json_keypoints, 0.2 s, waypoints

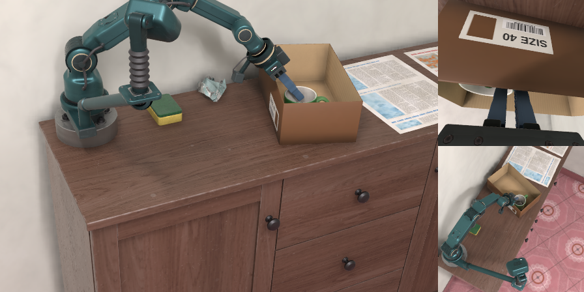R 493 -157 83, 63 -14 -76, 21 98 0, 10. Camera -336 -1375 912, 37 74 -56, 90 -43 4
{"arm": {"points": [416.9, -139.8, 175.0, 489.4, -170.9, 83.3, 495.7, -142.1, 83.3]}}

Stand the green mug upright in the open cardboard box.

{"arm": {"points": [416.6, -140.0, 172.4, 490.2, -166.4, 80.8, 494.4, -146.9, 80.8]}}
